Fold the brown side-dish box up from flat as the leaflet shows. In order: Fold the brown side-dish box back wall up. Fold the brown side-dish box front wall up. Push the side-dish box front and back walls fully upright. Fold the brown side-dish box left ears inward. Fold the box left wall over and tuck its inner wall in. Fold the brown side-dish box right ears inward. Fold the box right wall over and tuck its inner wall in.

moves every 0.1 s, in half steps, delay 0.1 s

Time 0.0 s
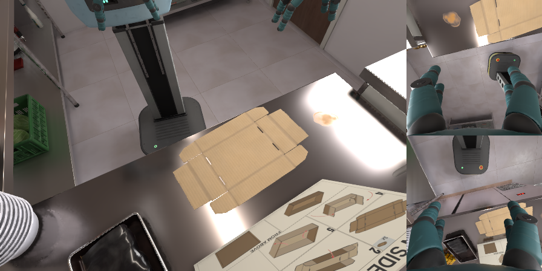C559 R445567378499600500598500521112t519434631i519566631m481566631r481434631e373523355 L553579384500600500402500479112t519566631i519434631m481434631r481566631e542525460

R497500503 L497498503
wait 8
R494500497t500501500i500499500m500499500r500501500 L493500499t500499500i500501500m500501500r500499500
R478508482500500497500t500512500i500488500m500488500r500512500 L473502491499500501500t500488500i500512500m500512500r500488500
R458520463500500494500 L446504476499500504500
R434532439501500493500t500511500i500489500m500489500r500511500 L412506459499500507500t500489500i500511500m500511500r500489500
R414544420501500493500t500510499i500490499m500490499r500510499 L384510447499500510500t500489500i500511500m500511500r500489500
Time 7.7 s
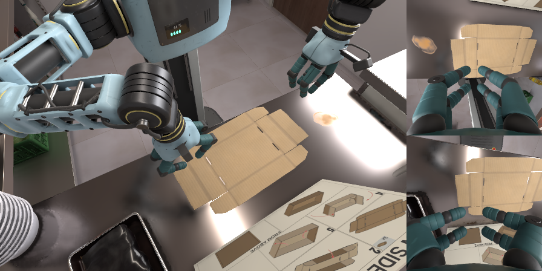C559 R479605301512599507585486551023t519480609i519519609m481519609r481480609e398559308 L549599343482598489416479449012t519514631i519486631m481486631r481514631e579527421

R500554503e503558500 L500554503e500558497
R500552503e503556500 L500552503e499558499
R500544503e504554499 L499544501e499558501
R499530501e500540500 L499530501
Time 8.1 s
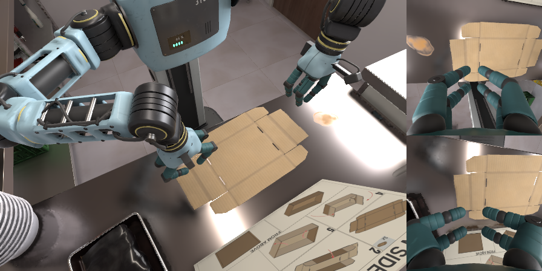C559 R479614301512599507585486551023t519480609i519519609m481519609r481480609e398570308 L550608343482598489416479449012t519514631i519486631m481486631r481514631e579538422

hold
hold
hold
hold
R493530499 L509530508
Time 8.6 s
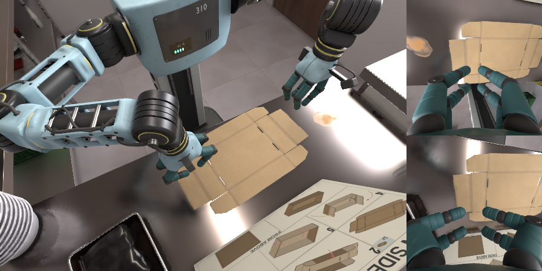C559 R479616301512599507585486551023t519480609i519519609m481519609r481480609e398573308 L549610343482598489416479449012t519514631i519486631m481486631r481514631e579541422

R486560492 L519560515
R477590489 L527592521
R473606485 L533608526
R470616485 L534618528
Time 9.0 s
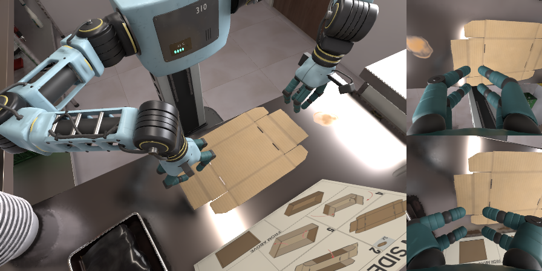C559 R478623300512599507585486551023t519480609i519519609m481519609r481480609e396575308 L552617345482598489416479449012t519514631i519486631m481486631r481514631e580543422

R470618485 L536618529
R471610486499498499500 L533610526
R474596486 L529596522
R481574493e493516504 L519572515
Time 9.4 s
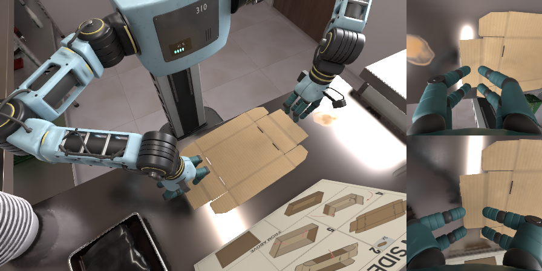C559 R474641297512599508585486551023t519480609i519519609m481519609r481480609e393581310 L557635348482598490416479449012t519514631i519486631m481486631r481514631e584549422

R489550497 L510550510
R496526501
R499512501 L500512503
hold
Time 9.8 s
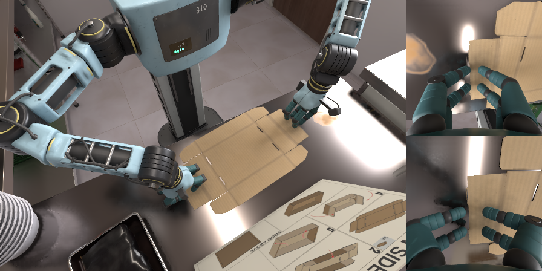C559 R471650296512599508584486552023t519480609i519519609m481519609r481480609e391583311 L559645350482598490416479449012t519514631i519486631m481486631r481514631e585552420

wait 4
L500500500
hold
hold
hold
R506502506t500500501 L493502499
R511504508 L487504496
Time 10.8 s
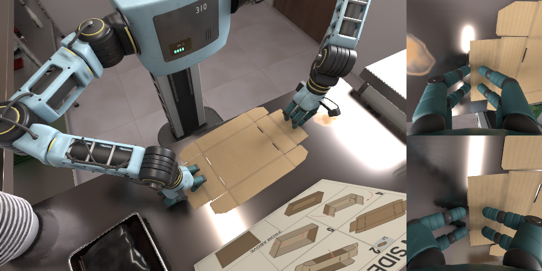C559 R471651296512599507584486552023t519480609i519519609m481519609r481480609e391583311 L559645350482598489416479449012t519514631i519486631m481486631r481514631e585552420

R516504510 L484504493
R516504510 L483504492i500500501m500499501
R511504508t500499501
R507502507
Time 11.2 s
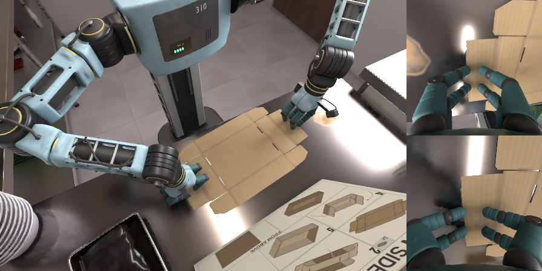C559 R473651297512599507584486552022t519481609i519519609m481519609r481480609e393584310 L558645349483598489416480450012t519514631i519486631m481486631r481514631e585552418

R506494506 L494496497
R506486506 L496488499i500502500
R507476507 L493478499i500503500m500502500
R509468508500500500500t500502499r500502499 L489468497i500504499m500504499e500496508
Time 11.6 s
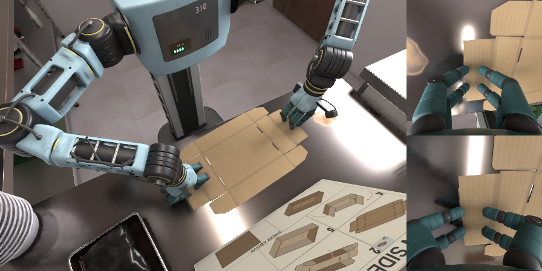C559 R474650298512599507584486552025t519478610i519519609m481519609r481478610e393583310 L557644348483598490416480449015t519514631i519483632m481483632r481514631e584551418

R512462511t500503499r500503498 L484462496i500506499
R517462514r500504498 L480462492i500507498m500507498
R523464517t500504498 L476466488i500509497
R527470518t500505498r500505498 L473470485i500510496m500510497
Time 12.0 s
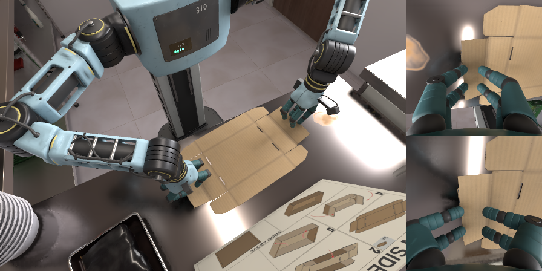C559 R475644299512599507585486552025t519478611i519519609m481519609r481478610e394582309 L556639348483598490416480449018t519514631i519480633m481481633r481514631e584549419

R524480515r500505497 L477480486i500512496
R517490511t500506497r500506497 Li500514495m500513496
Rt500505498r500505498 Li500514496m500513496
L493504496i500513496m500513496
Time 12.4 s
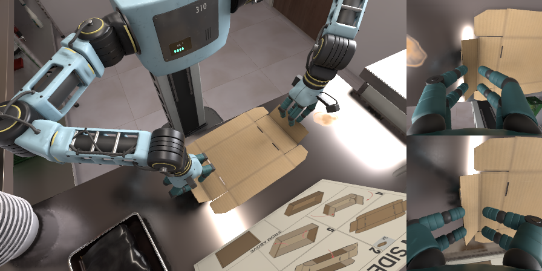C559 R478641300511599507585487552023t519480608i519519609m481519609r481480608e396581308 L553635346483598490416481449016t519514631i519482632m481482632r481514631e582548418

R503506503t500502501 Li500512496
Rr500501501
Rt500500502r500500502 Li500505498
Rt500499502r500499502 Li500501500m500500501
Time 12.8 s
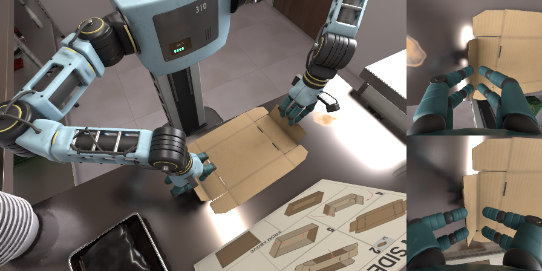C559 R478640300511599507584487552020t519483607i519519609m481519609r481483607e397581308 L553634346483598490416480449005t519514631i519493628m481493628r481514631e582548418

Rt500498503r500498503 Li500498502m500496503
Li500495504m500494504
Rt500498502r500498502 Li500493504m500492504
Rt500499502r500498502 Li500491505m500490505
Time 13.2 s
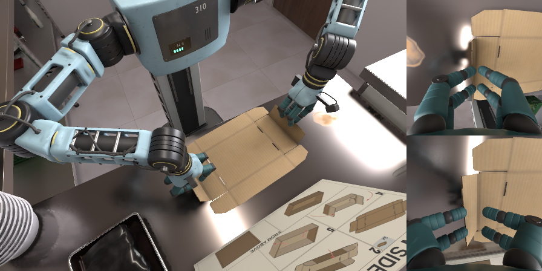C559 R478640300512599507584487552021t519482608i519519609m481519609r481482608e397581308 L553634346483598489416480449003t519514631i519495627m481496627r481514631e583548418

Rt500499502 Li500491504m500489504
Li500491504m500490504
Lm500493503
Li500498501m500497502
